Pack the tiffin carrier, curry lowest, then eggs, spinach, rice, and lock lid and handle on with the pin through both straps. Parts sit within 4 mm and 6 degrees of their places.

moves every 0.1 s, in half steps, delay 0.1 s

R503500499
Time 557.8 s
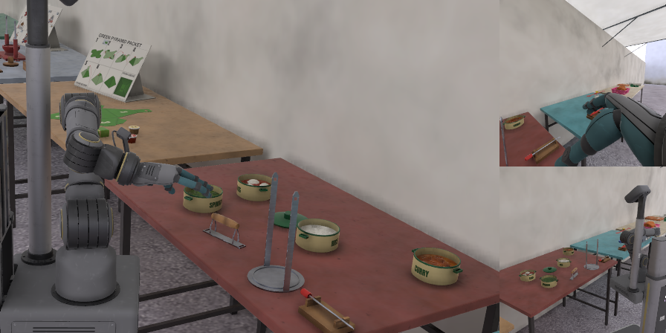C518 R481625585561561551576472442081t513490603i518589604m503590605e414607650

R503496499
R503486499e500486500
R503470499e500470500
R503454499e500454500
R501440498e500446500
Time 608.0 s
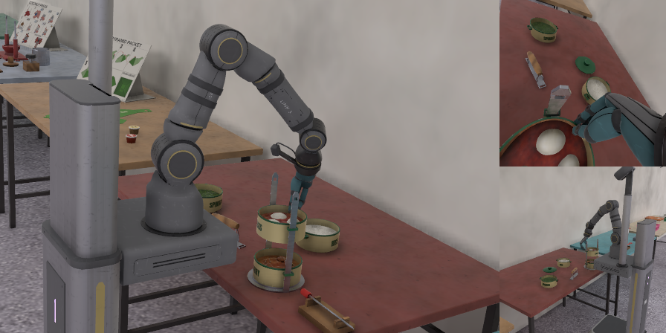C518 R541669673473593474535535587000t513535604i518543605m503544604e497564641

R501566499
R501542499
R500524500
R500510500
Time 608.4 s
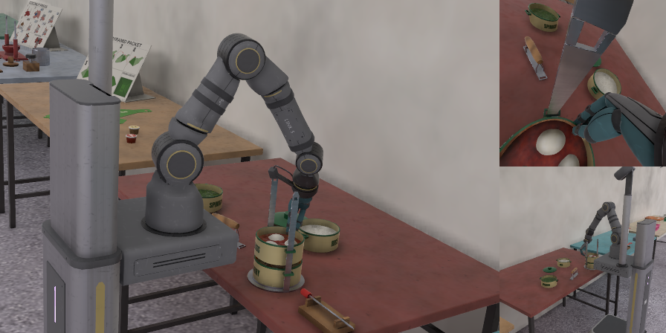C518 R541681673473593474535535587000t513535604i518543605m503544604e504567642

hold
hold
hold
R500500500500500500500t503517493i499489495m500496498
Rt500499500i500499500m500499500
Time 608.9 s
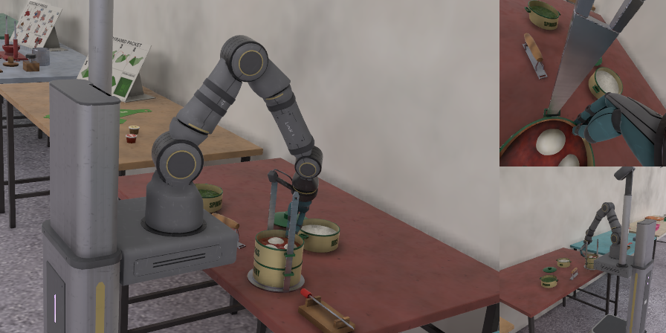C518 R541682673473593474535535587000t513535604i518543605m503544604e504567642

Ri499501500m500501500
R501498499t500499500i499502500m500502500
Rt500499499i500502499m500503500
Rt500498499i500503499m500504500
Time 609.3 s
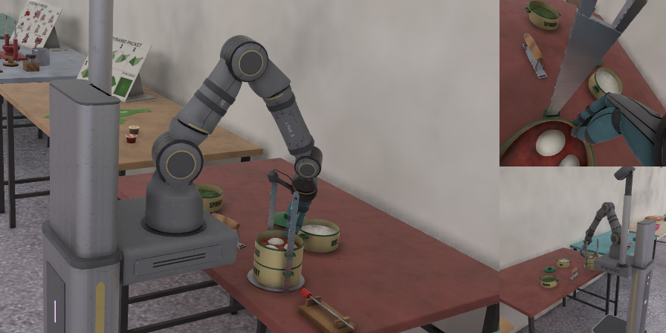C518 R541682673473593474535534587001t513532605i518545605m503546604e504567642

Rt500491500i500510500m500509501
Rt500490500i499511500m500509500
Rm500507501
Rt500496500
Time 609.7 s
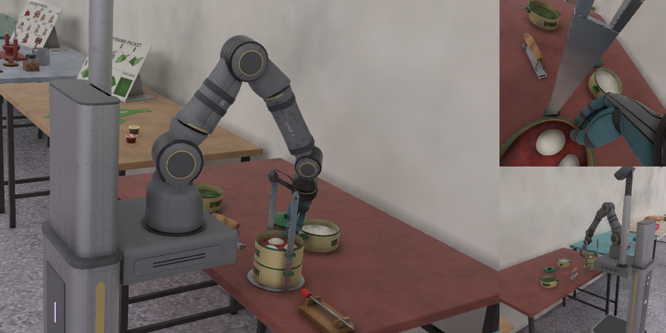C518 R541682673473593474535535587017t513524604i518555605m503554605e504567642

hold
hold
R500490500
R500474500
R500442500
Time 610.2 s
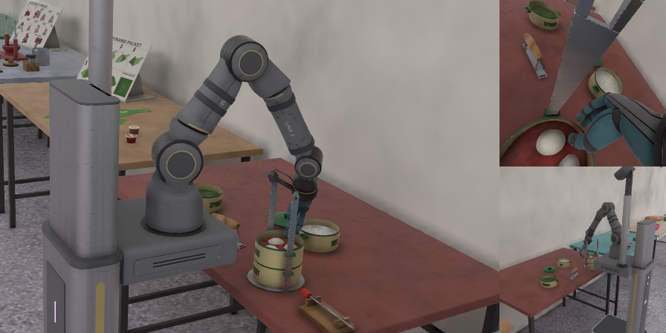C518 R541681673473593474535535587022t513522604i518557605m503556605e503567642

R501408499
R500378500
R501362499
R500356500
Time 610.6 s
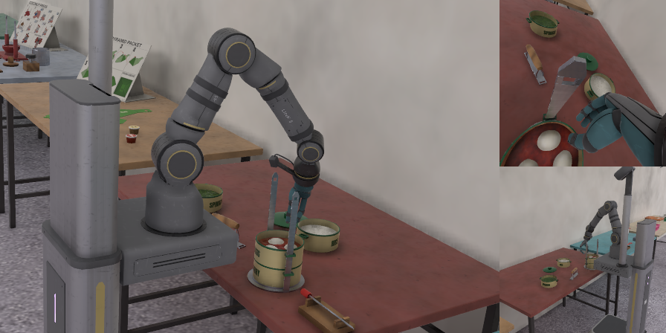C518 R541666673473593474535534587022t513522604i518557605m503556605e491561639

R501356499
R501372499
R501398499
R500434500
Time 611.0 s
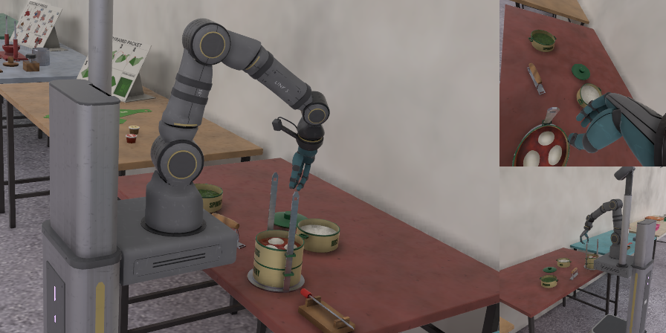C518 R541644673474593474536534587022t513522604i518557605m503556605e480559636

R500464500
hold
hold
R503500500
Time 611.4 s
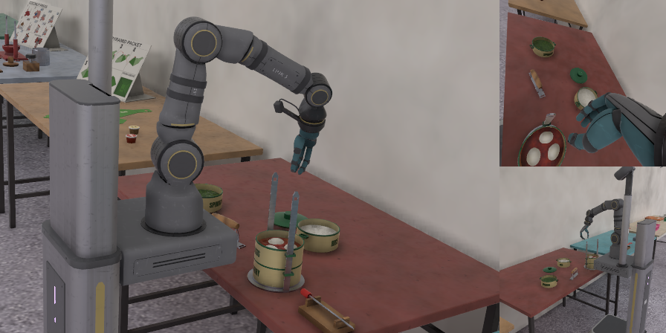C518 R541638673473593474535535587022t513522604i518557605m503556605e479558635

hold
hold
R503500503500502500500
R506504514499506501500
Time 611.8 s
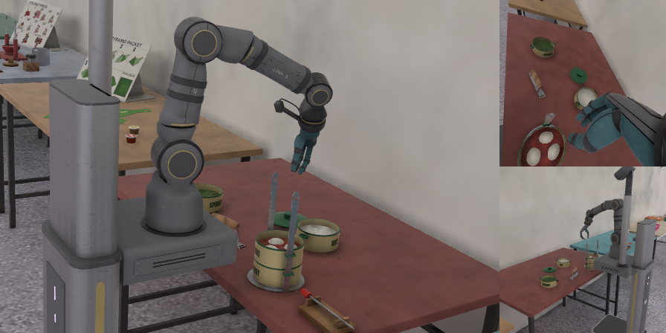C518 R541638673473593474536535587022t513522604i518557605m503556605e479558635

R511508531494512503500
R515514552491518506500
R518520575490524507500
R516528599490530507500
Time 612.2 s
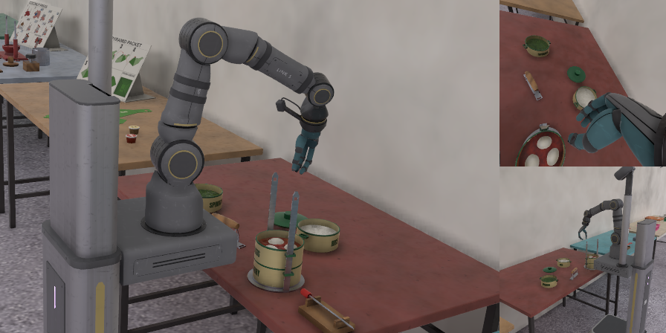C518 R543640680468591473542539582022t513522604i518557605m503556605e484559638

R513538622489536506500e556524560
R504548644487542504500
R493560664487546501500
R477568682490550498500
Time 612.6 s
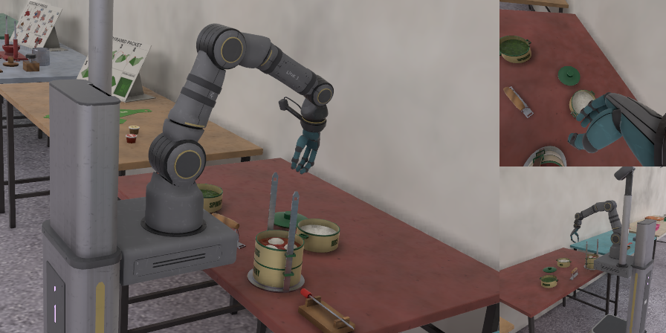C518 R544646702460588474557546568022t513522604i518557605m503556605e493564649

R458578695494550494500
R436586703500552492500
R415592701504550490500e492574620
R395594696509548492500e476580616
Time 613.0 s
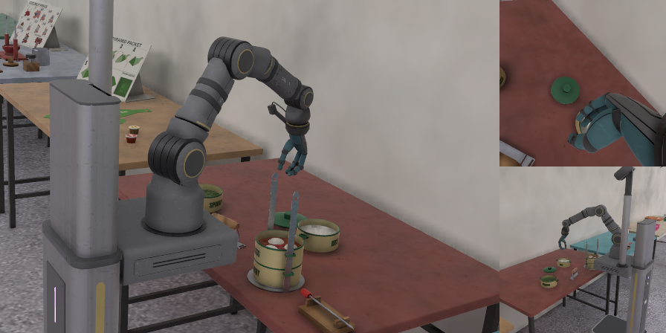C518 R535660734456588484575546548022t513522604i518557605m503556605e497574668

R379594680511544492500e462582604
R370590661516542493500e448582596
R367584639518536493500e441576580
R373574613518532496500e440570564
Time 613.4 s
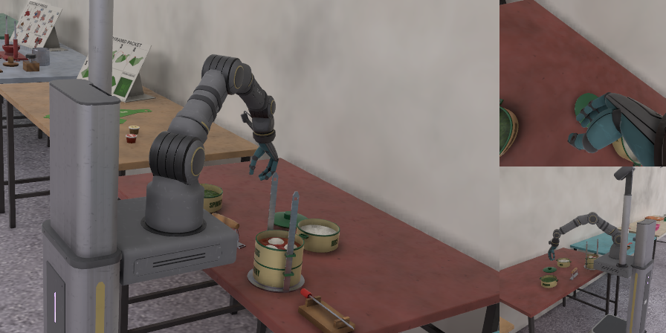C518 R516675762458591500586540532022t513522604i518557605m503556605e490588684

R385562588517526497500e444560549
R405550566516520499500
R429536545511514500500
R457522525508508500500
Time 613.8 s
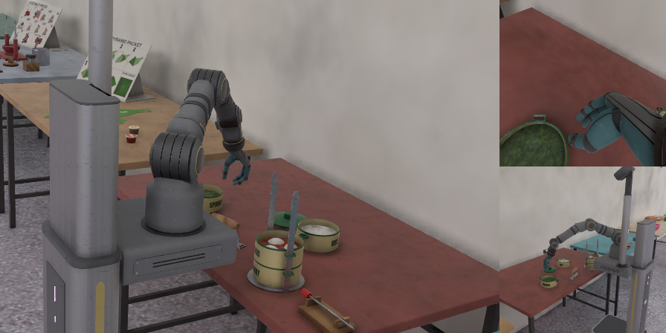C518 R499684775460591512590537524022t513522604i518557605m503556605e482597691

R480510511
hold
hold
hold
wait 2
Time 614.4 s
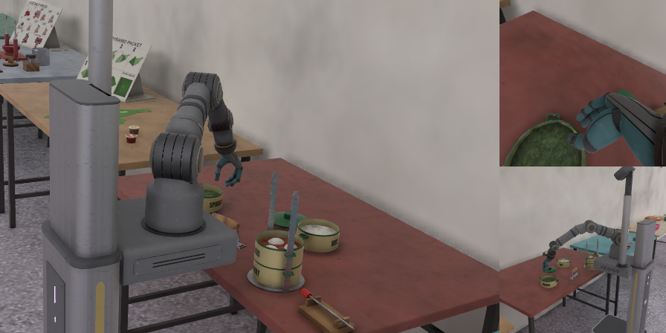C518 R496685777460590515590536523022t513522604i518557605m503556605e480598692

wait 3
R501510499
R501524499
R503540497
R503548497
R503546497
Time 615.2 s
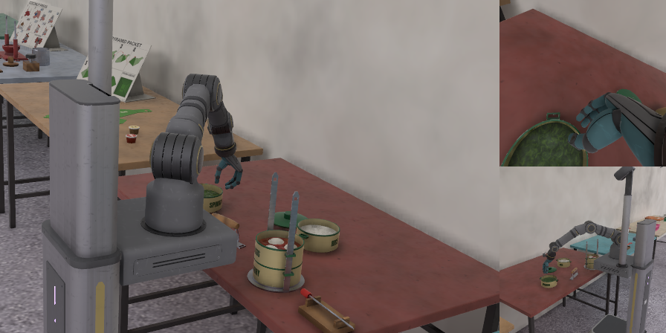C518 R496689777460590515590536523022t513522604i518557605m503556605e480601693

R501536499
R501522499
R501510499
hold
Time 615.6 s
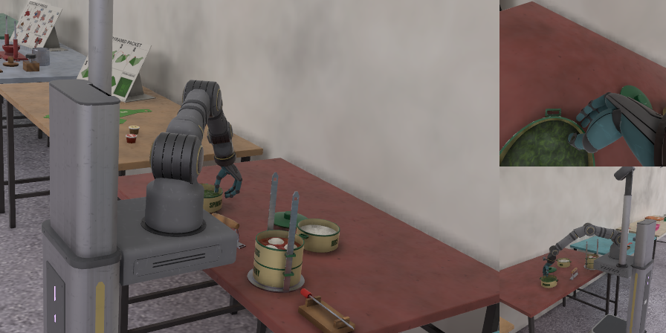C518 R496695777460590514590536523022t513522604i518557605m503556605e480604694

hold
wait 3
Rt500505501i500497501m500495500
hold
Rt500505500i500496500m500494500
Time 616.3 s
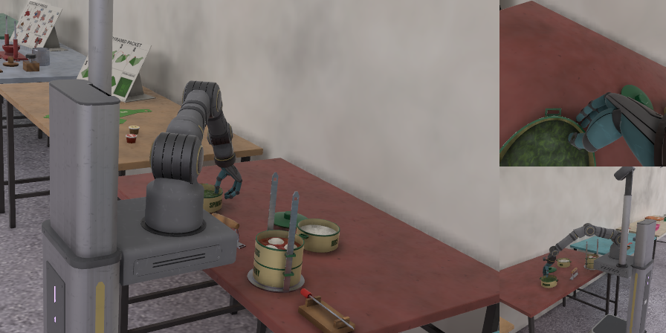C518 R496695777460590515590536523017t513525605i518555606m503553606e480604694

Rt500507500i500494500m500494500
Rt500506500i500494500m500494500
Rt500506500i500494500m500494500
Rt500506500i500494500m500494500
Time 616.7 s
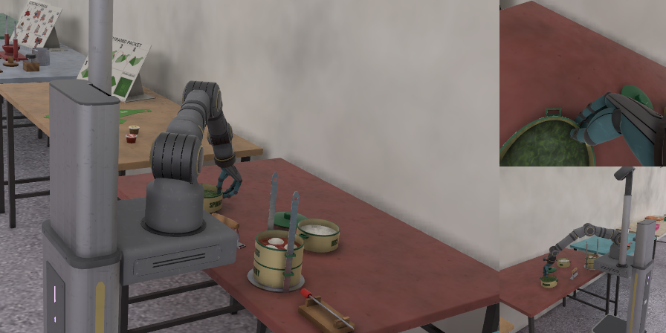C518 R497695777460590515590536523004t513531605i518549606m503547606e480604694

Rt500506499i500494499m500499499
Rt500503499m500498499
Rt502518492i499490495m501493496
Rt504532482i498481489m501487493
Rt506540472i498475484m501484490
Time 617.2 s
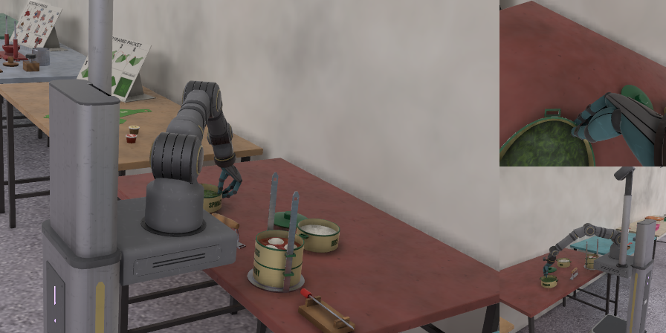C518 R496695777460590515590536523000t513535605i517544605m504545606e480604694

Rt506538473i498477485
Ri498478486
hold
hold
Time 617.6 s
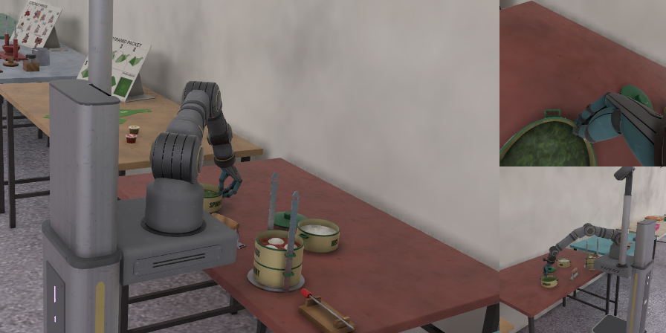C518 R496696777460591515590536523000t512536604i518543604m504545605e480604694

hold
hold
hold
hold
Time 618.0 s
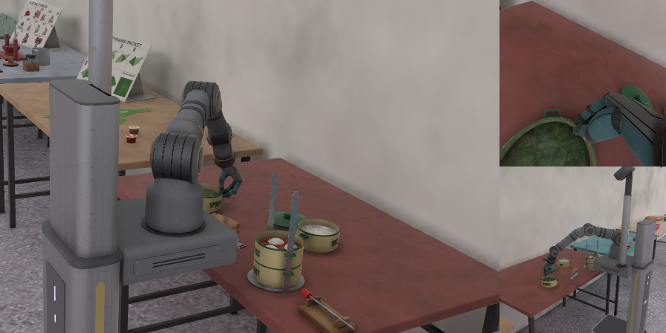C518 R496696777460591515590536523000t512536604i517543604m504545605e480604694

hold
hold
hold
hold
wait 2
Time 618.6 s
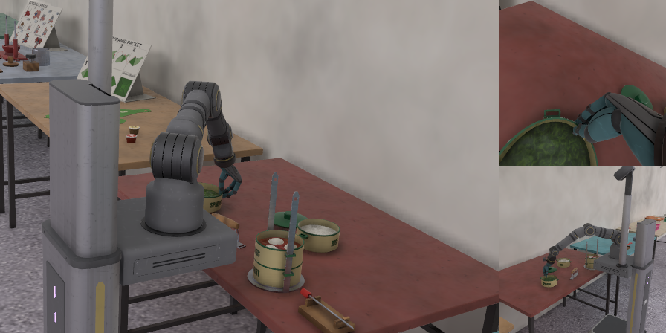C518 R496696777460591515590536523000t512536604i517543604m504545605e480604694

R501494499t508537474
hold
hold
Rt509537474m501484490
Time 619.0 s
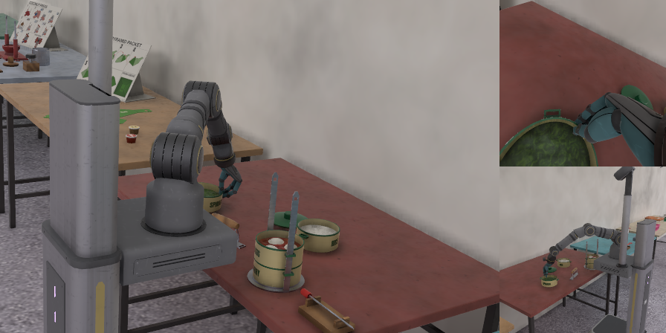C518 R497695777460591515590536523000t512536604i517543604m504545605e480604694

hold
hold
R500496497t509537474
hold
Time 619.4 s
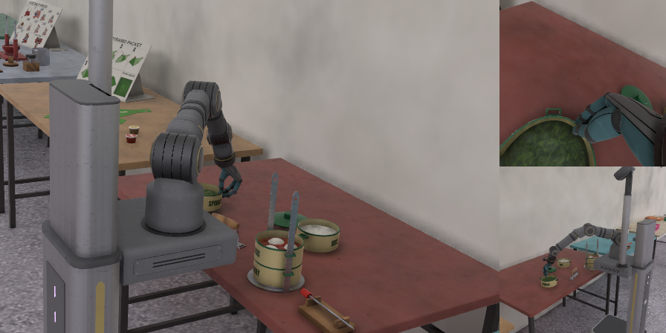C518 R497695777460591515590536523000t513536604i517543604m503544605e480604694

Rm502485491
hold
hold
hold
